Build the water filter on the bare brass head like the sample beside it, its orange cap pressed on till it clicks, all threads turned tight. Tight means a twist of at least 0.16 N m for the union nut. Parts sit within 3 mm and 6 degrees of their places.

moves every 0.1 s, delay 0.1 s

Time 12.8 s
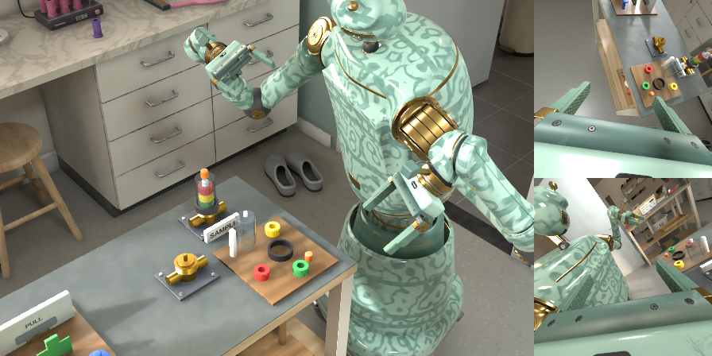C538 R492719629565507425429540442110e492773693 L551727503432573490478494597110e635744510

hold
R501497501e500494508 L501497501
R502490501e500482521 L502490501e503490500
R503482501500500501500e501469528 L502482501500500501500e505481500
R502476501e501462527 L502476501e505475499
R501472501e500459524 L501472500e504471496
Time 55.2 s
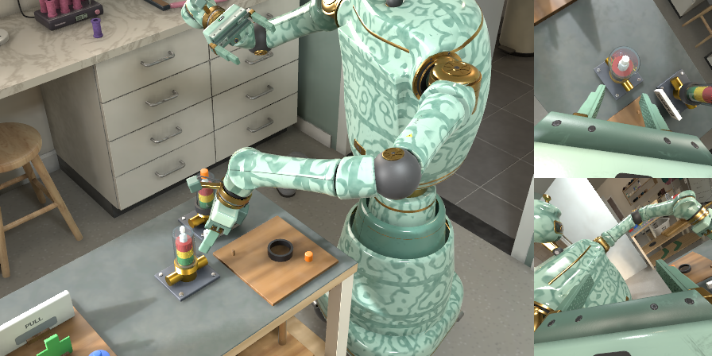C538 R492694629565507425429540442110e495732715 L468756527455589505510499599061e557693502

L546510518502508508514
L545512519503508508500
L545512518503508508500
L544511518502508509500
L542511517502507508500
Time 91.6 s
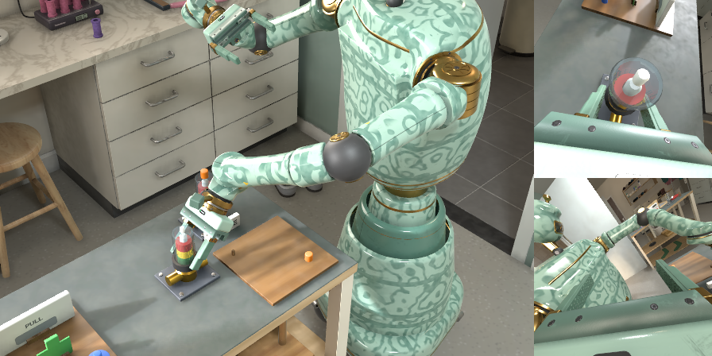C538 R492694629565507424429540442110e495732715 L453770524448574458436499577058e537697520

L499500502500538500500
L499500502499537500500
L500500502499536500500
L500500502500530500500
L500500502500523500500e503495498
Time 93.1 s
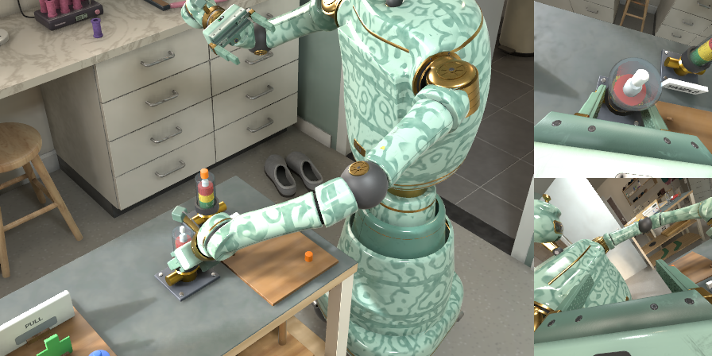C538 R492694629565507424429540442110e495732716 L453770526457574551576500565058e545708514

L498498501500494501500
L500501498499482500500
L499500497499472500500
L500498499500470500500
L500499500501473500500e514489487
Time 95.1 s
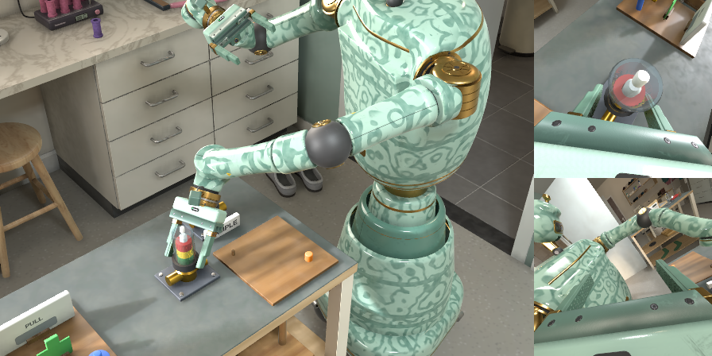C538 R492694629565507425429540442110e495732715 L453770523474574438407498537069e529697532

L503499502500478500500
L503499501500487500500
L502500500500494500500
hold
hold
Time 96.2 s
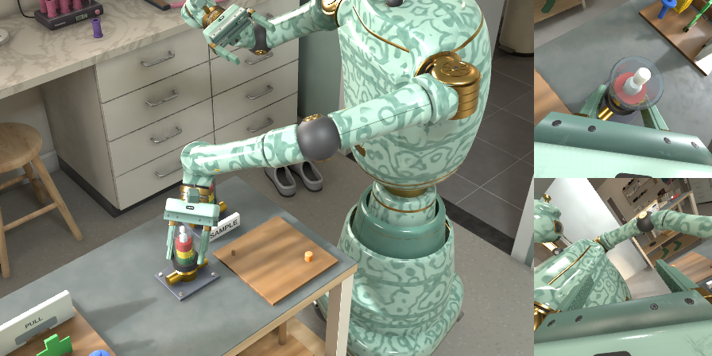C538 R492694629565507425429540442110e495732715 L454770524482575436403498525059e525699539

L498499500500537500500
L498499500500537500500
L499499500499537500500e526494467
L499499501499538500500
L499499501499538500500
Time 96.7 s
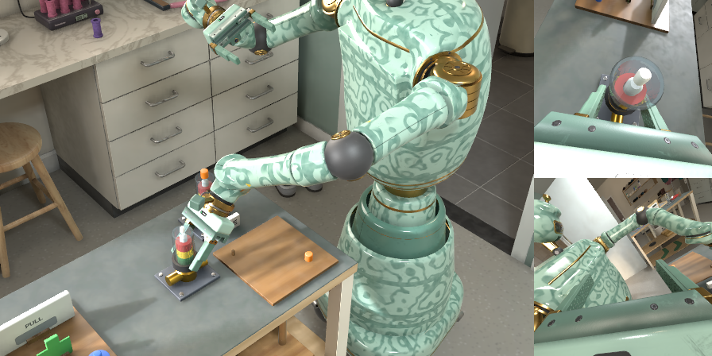C538 R492694629565507424429540442110e495732715 L453770524446574461441498580059e539695517

L499500501499538500500
L500500502499536500500
L500500501499529500500
L500499501499521500500e501492499
L499499502499517500500e502500499
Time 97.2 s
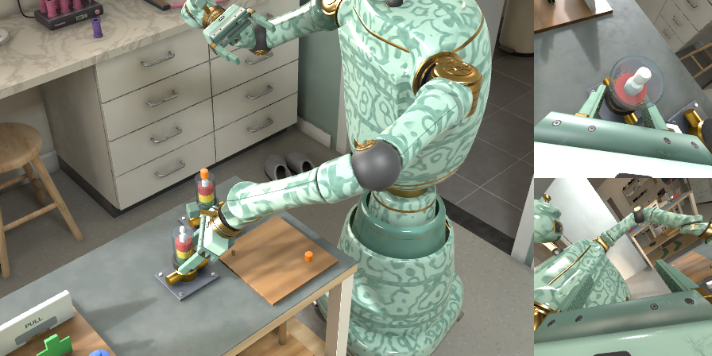C538 R492694629565507424429540442110e495732715 L452770525433574503503499600059e548692508

L499498502499517501500
L498498502500519501500
L498497503500520501500
L498497503499521502500e505532501
L498497502499524502500
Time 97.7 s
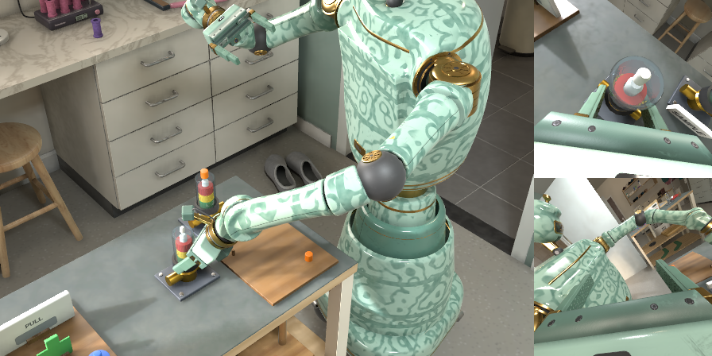C538 R492694629565507425429540442110e495732715 L452770525438575525536499593059e551699507

L498497502500528502500
L499497502500529502500
L499497502500522502500
L498497502500512501511
L498497502500500501500
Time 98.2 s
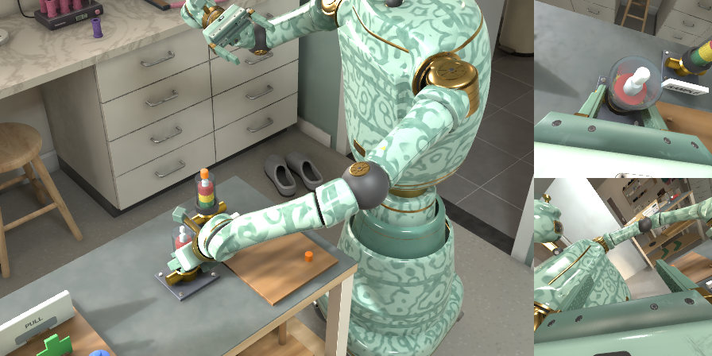C538 R492694629565507424429540442110e495732715 L453770526456574550575500566059e544709514

L500500499499488500500
L500501497499477500500
L499500498500471500500
L500499500500472500500
L500499500500475500500
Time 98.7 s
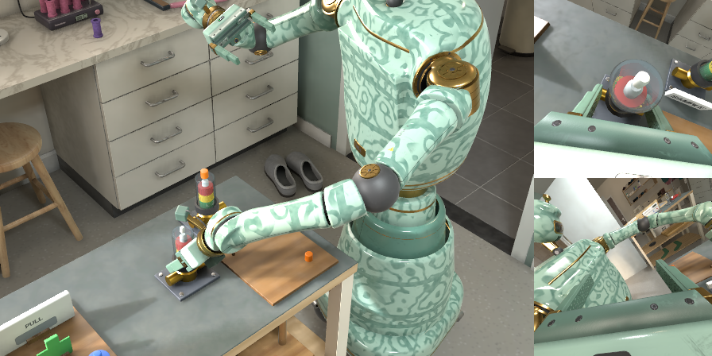C538 R492694629565507425429540442110e495732715 L452770526444574537555500583070e551706509

L500500499501477500500
L501500498501479500500
L501499499501480500500e495484502
L500499500500480500500
L500499499500478500500
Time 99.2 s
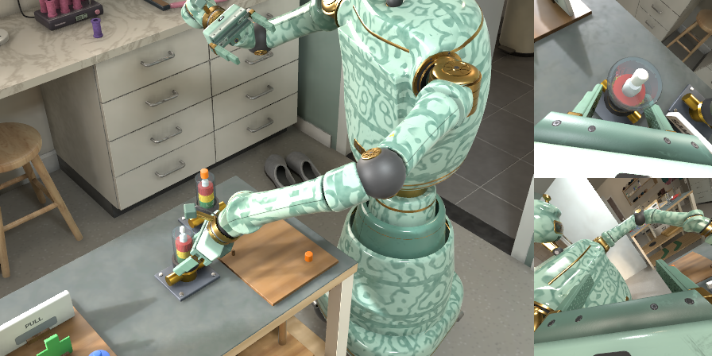C538 R492694629565507425429540442110e495732715 L452770525433574509513499599070e550696507

L499499498500472500500
L499498497500465501500
L500498498500462501500
L501499498500461500500e474501523
L501500498500462500500e468495530
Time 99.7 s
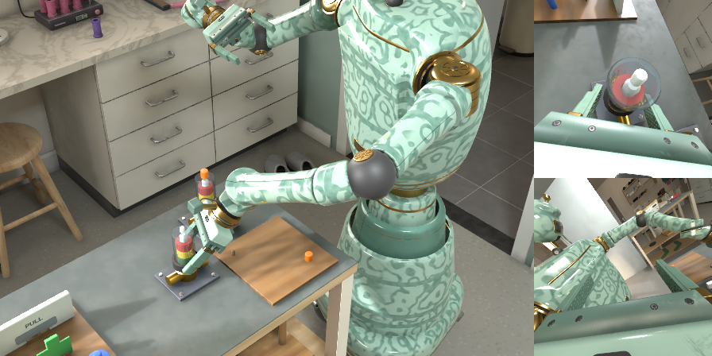C538 R492694629565507425429540442110e495732715 L452770525439574472457499590070e543700514

L502500498500461500500e465489537
L503499497500461499500
L502499498499462499500
L502500499500464499500
L503500500500466499500
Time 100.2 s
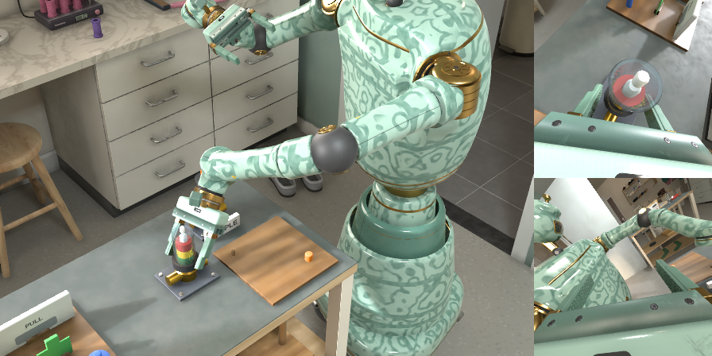C538 R492694629565507425429540442110e495732715 L453770524468574441411498546070e530698530

L503499501500475499500
L503499502500484500500
L502499500500492500500
hold
hold
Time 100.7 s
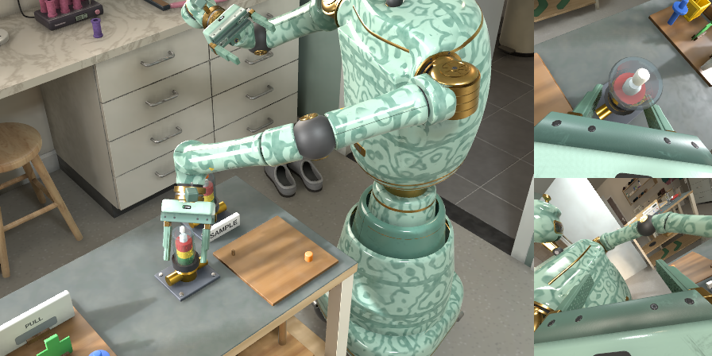C538 R492694629565507425429540442110e495732715 L454770524494575434400499507070e523703547

hold
L500500499500506500483
L500500499500513500500
L500500499500523500500
L499499499500530500500
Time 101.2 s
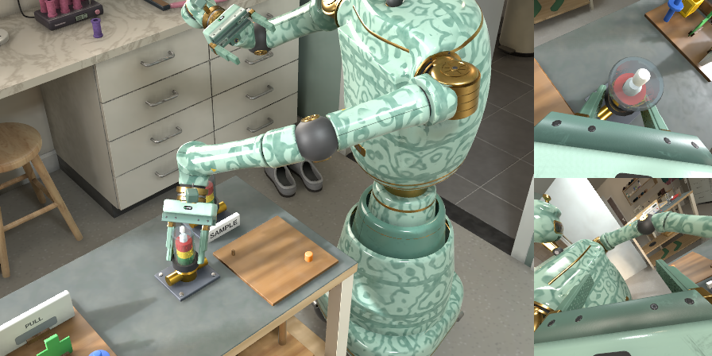C538 R492694629565507425429540442110e495732715 L454770524488575435401499517058e524702542

L499499500500535500500
L499499500500537500500
L499499501500536500500e526493464
L499499501500536500500
L499499501500537500500
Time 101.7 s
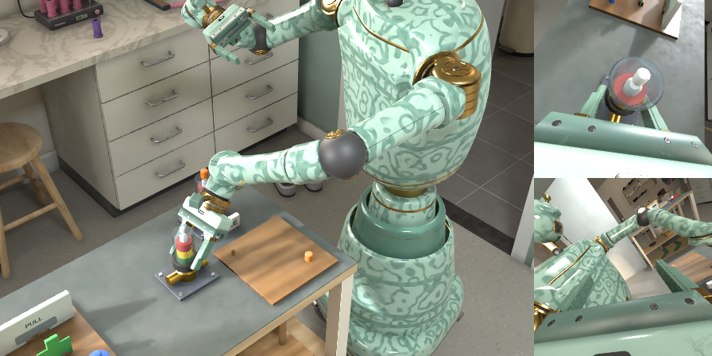C538 R492694629565507424429540442110e495732715 L452770524449574458436499577058e539696517

L500499501500536501500e525497475
L500499502500535500500
L501500502500534500500
L501500502500529500500
L501500502500523500500
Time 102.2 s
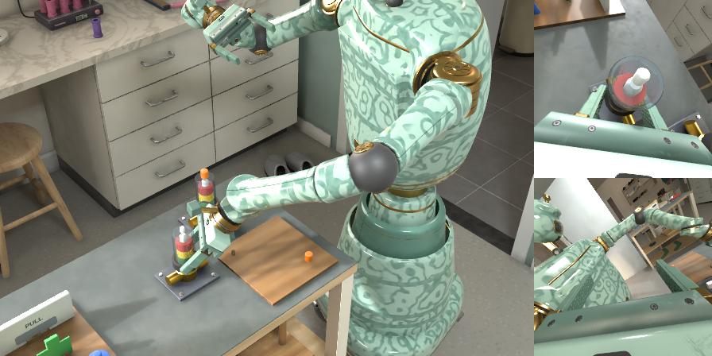C538 R492694629565507424429540442110e495732715 L452770525433574498496500600058e549693508

L501499502500520500500e500495499
L501499501500518500500
L501499501500519500500e509520495
L501499501500516501500
L502499500500510501504
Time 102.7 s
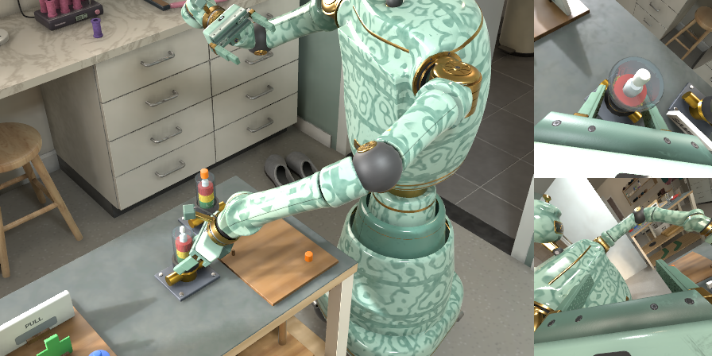C538 R492694629565507424429540442110e495732715 L452770525436575518526500596059e550695507

L502499500500506500500
L501499500500505500500
L501499500500505500500
L500499500500505500500
L500499501500505501504
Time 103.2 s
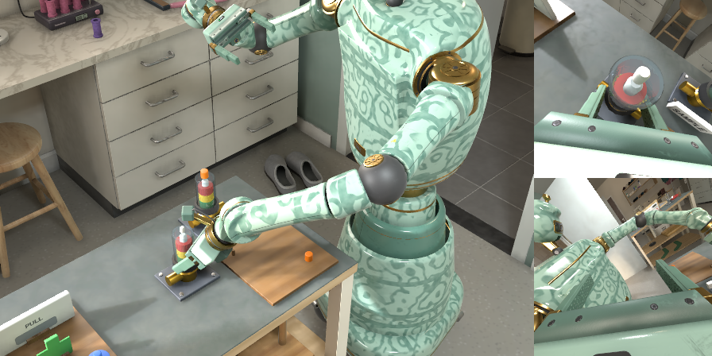C538 R492694629565507425429540442110e495732715 L452770525438574525538500593059e552700507

L500499501500505501500
L500499501500504500500
hold
hold
hold
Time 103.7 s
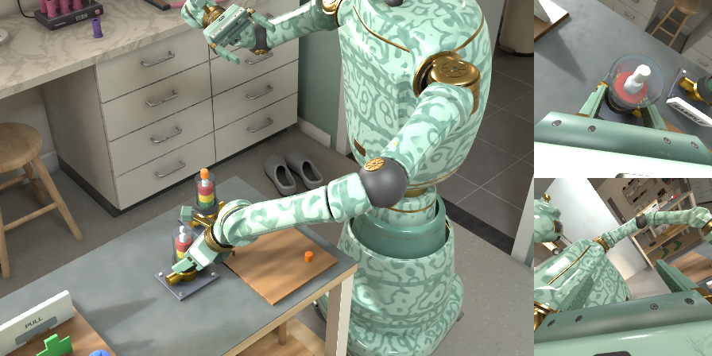C538 R492694629565507425429540442110e495732715 L453770525440574529543500590058e552702507

hold
L500500500500500500500
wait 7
L500500500500500500512
hold
hold
hold
L501499500
L504497499500501500500
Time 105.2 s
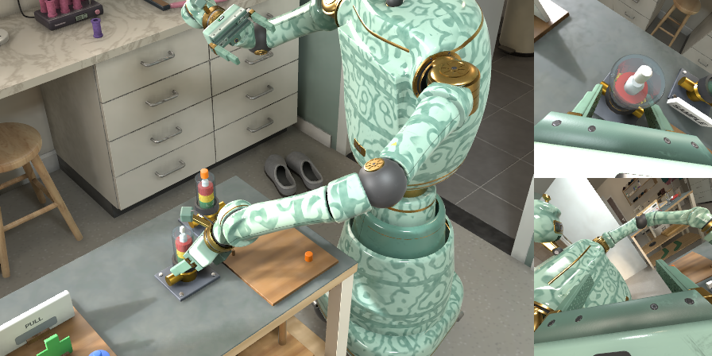C538 R492694629565507425429540442110e495732716 L453770525440575529543500590070e552702507

L508494497
L519490494500499500500
L532486492500496498500
L539489495500492495500
L542494502500488492500
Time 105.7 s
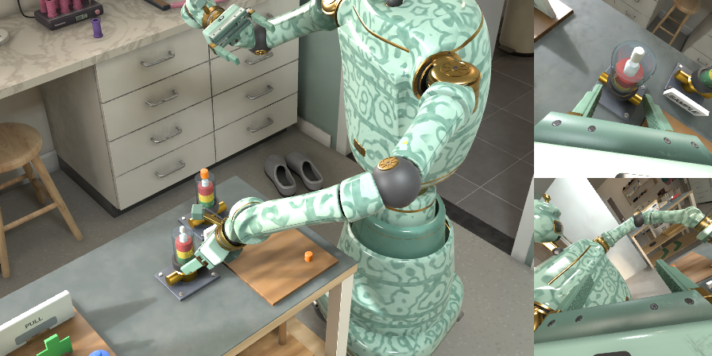C538 R492694629565507425429540442110e495732715 L461767523440575528541499591070e559697501

L542499508500486491500e520474491
L541500510500485490464e518485493
L540501511499484490500
L539501511499484490500
L539501510500484490500
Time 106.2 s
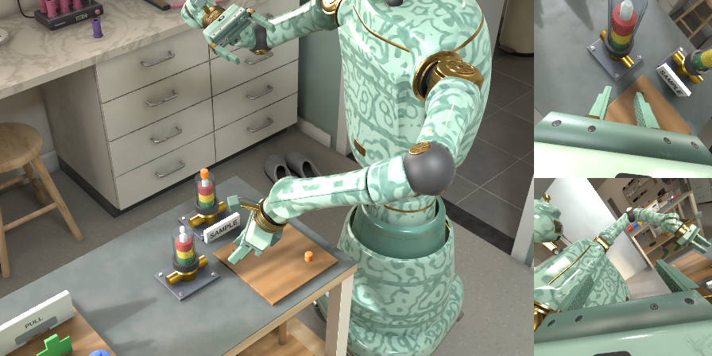C538 R492694629565507425429540442110e495732715 L482766526447584513516495599034e570686496

L540502510500484490500
L539501511499484490500
L539501511499484490500e504494499
L539501511499485490500e502495500
L541501511499484490500e502497500
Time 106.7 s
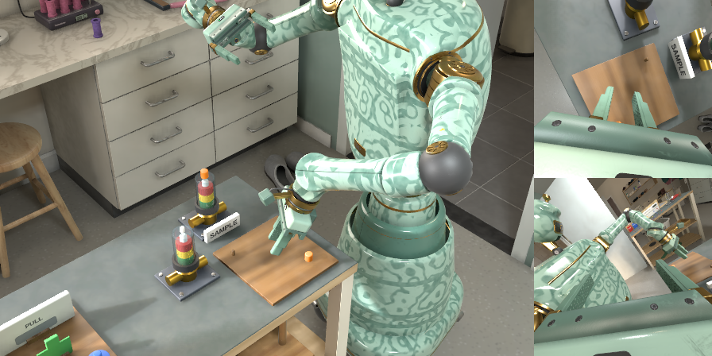C538 R492694629565507425429540442110e495732715 L503766532461592499485495599034e576684494

L538502510500485491500e502499500
L534503509500487492500e499499501
L524506506500491494500
L511509503500495496500
L504507501
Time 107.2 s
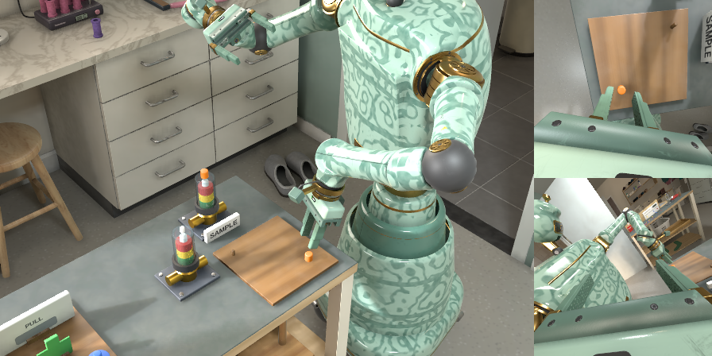C538 R492694629565507425429540442110e495732715 L521768537476597491461499592034e577683494

hold
hold
hold
L499505500
L498511500
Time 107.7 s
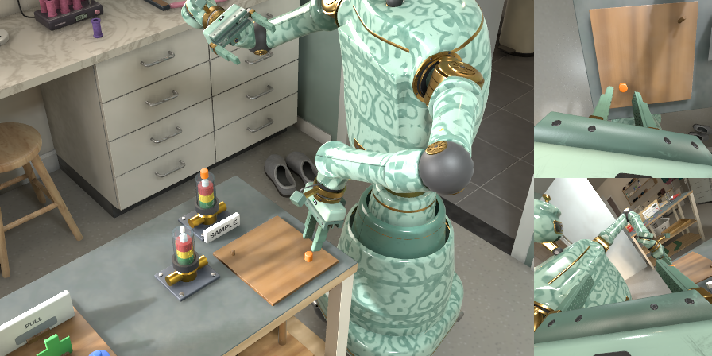C538 R492694629565507425429540442110e495732715 L522770538478597491460499592034e576684494

L497517500499501500500
L497520499
L498517499
L499511500
L500505500
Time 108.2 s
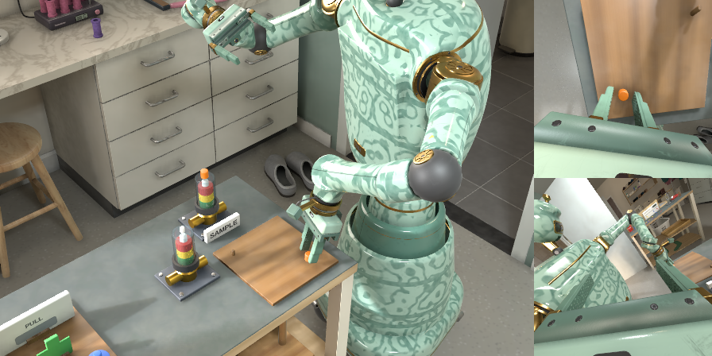C538 R492694629565507425429540442110e495732715 L521780537478597490461500592034e572690495

L500501500
L500500500
L500500500500500500466
hold
hold
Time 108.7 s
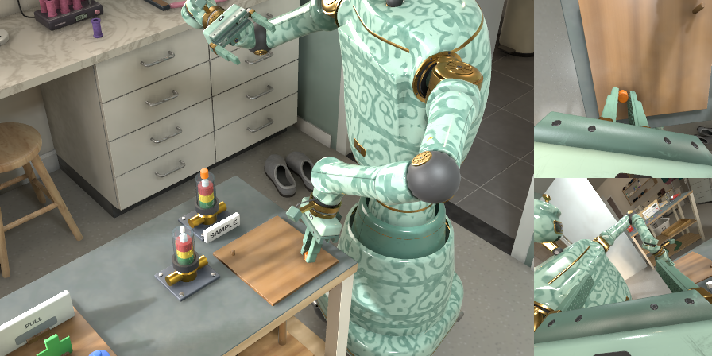C538 R492694629565507425429540442110e495732715 L521780537478597490461500592017e572690495

hold
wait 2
L500494500
L499486500
L494476499
L486468498e500481501
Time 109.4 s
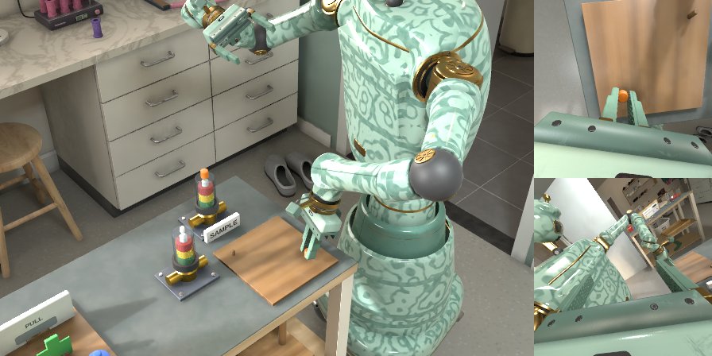C538 R492694629565507425429540442110e495732715 L519775537477597490461500592017e573687495

L474468496e490478505
L463473494
L456477493
L455479493
L454480492
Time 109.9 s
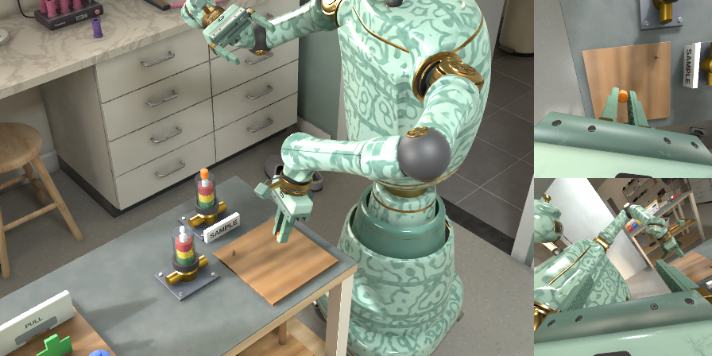C538 R492694629565507425429540442110e495732715 L502761534478597491461500592017e567679498

L455480492
L454480492
L455481493
L455481492
L455480492
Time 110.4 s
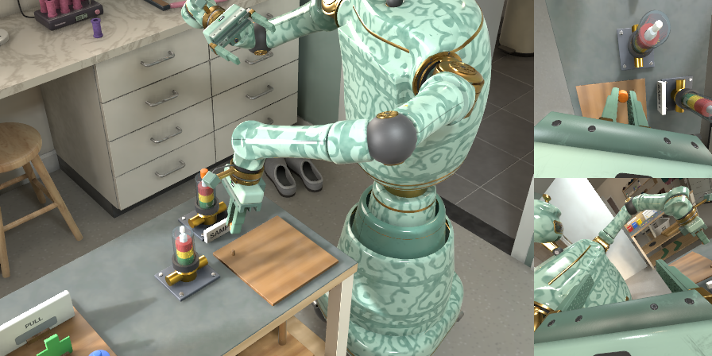C538 R492694629565507425429540442110e495732715 L477750530478597491461499592017e553676506

L456481493
L460483493
L467486494
L475490495
L485498497
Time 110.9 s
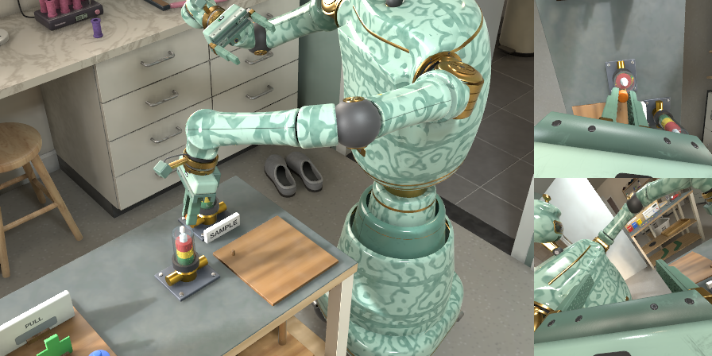C538 R492694629565507425429540442110e495732715 L456741527478597491461499592017e539676518

L494504498
L498503499
hold
hold
hold
L502500499501499497500
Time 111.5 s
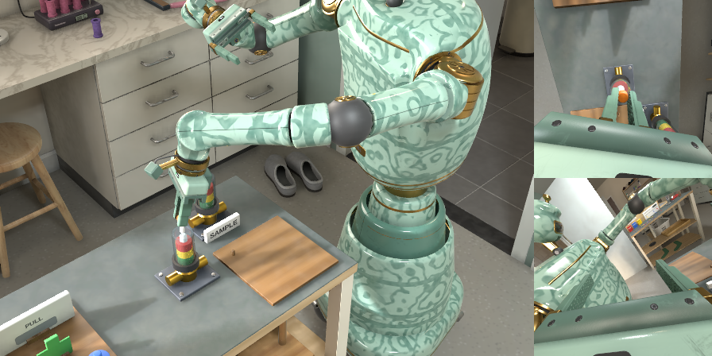C538 R492694629565507425429540442110e495732715 L453742526477597491461499592017e536678522

L503500500503499494500
L504501501505500489500
L505502501506500487500
L505506502505500489500
L504510502504500492500
